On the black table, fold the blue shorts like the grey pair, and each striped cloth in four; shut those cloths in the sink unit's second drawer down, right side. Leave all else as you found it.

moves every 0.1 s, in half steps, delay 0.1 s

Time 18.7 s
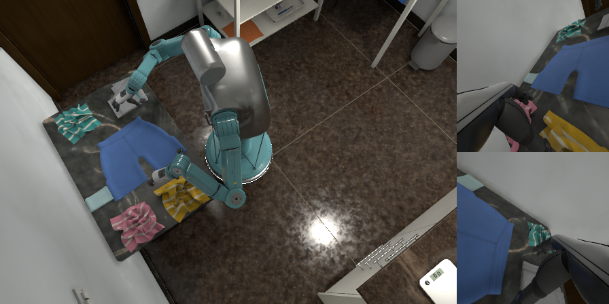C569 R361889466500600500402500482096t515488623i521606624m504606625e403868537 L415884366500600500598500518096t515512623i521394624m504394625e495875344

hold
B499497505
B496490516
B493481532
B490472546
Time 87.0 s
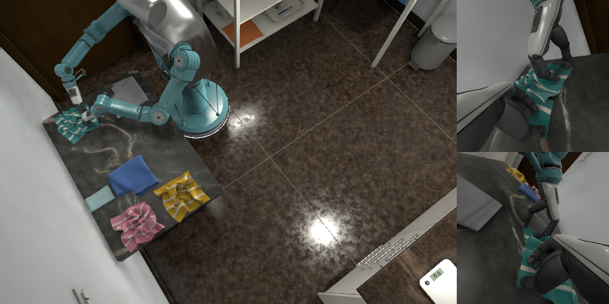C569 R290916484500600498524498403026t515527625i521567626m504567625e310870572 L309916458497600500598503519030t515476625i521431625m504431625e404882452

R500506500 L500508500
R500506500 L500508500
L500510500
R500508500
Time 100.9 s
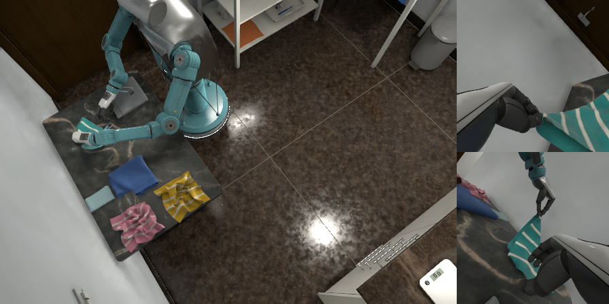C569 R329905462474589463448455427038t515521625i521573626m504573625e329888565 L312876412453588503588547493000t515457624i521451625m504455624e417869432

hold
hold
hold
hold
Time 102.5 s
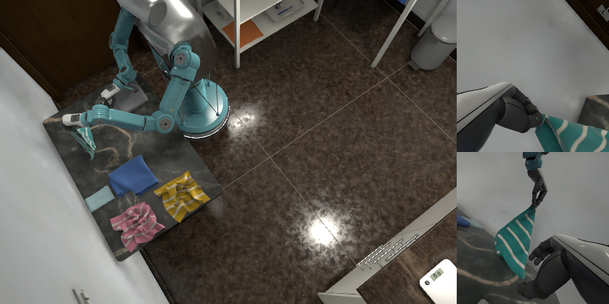C569 R327899471461576447440436452049t515515625i521579626m504579625e334895575 L310851421453588496588547507000t515457624i521451625m504455624e413862431

R489488529477522493500 L491454537500482503500
R489488529475522491500 L491454540500482503500
R488488530475524491500 L489458541500482503500
R487488528474524490500 L488458543500480500500
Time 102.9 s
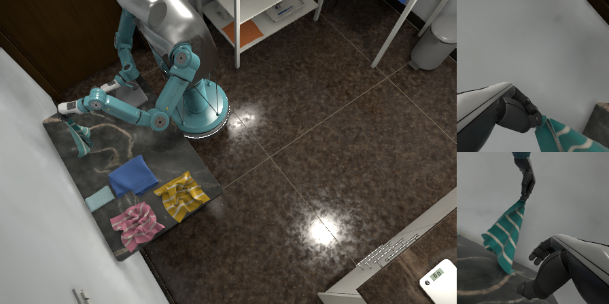C569 R325896477457569441430434474049t515515625i521579626m504579625e339898579 L308842429453587490586549518000t515457624i521451625m504456624e407859432

R488488527474524490500 L487462545500480500500
R487488525474526490500e521510501 L487466545498480501500
R489488521474524490500 L489474541500480503500
R492490519474524490500 L488478540500482503500
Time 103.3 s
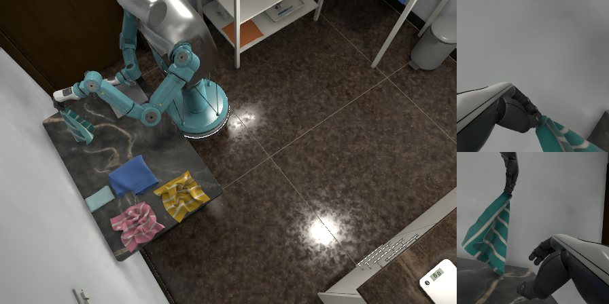C569 R322893483451560437422437501049t515515625i521579626m504579625e345901581 L306834439454587482581549531000t515457624i521451625m504456624e398855436

R491492517474522490500 L488484537498482501500e469480519
R491492515475518487500 L489486534500482500500e475470514
R491492515475516487500 L489488531500484500500e479464509
R494492512476516486500 L491490530500484500500e481462508
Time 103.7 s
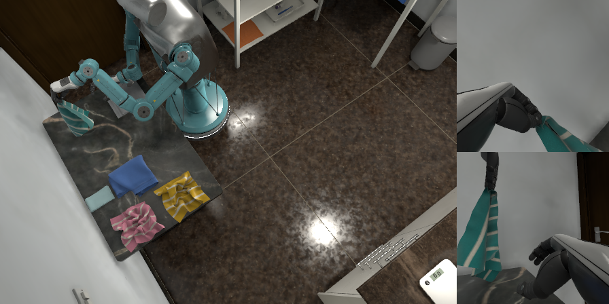C569 R319891486446552434419447524049t515515625i521579626m504579625e350903580 L303830446456587476576550541000t516457624i521450625m504456624e392850441

R493494511477516487500 L490492526500486500500e480466510
R495494509479516489500 L490492526500486500500e479472516
R495496509480514490500 L491494525500488500500t505466481e478478520
R496496508481514489500 L492494522500488500500
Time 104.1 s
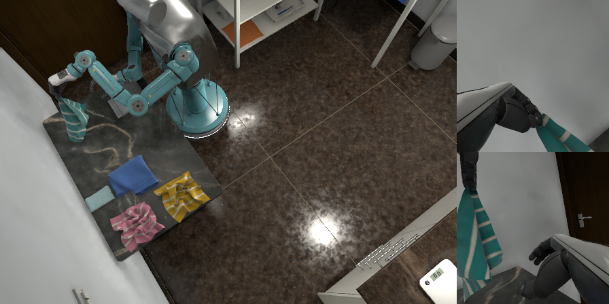C569 R318889489443546432418460542049t515515625i521579626m504579625e354904578 L301828452459586471571550549000t515456623i521450625m504457624e388843443

R496496505481512489500 L492496519500488500500
R496496505483512491500 L494496518500488500500i497525487
R496496505484510492500 L494496518500490500500
R497496502487510493500 L494498515500492500500
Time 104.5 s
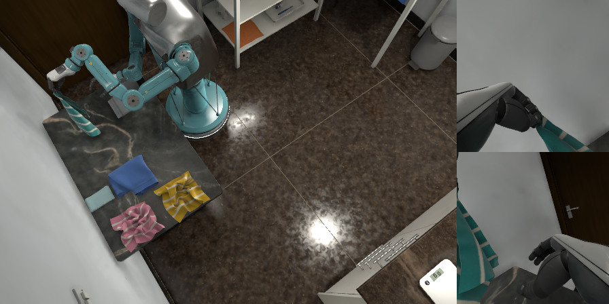C569 R317888490440541431420473554049t515515625i521579626m504579625e358904576 L300828456462587468566550555000t515453623i522449626m504457624e383840448

R498498501487510493500 L494498515500492500500
R498498501487508493500 L494500512500492500500
R498498501492506496500 L497500510500494500500
hold
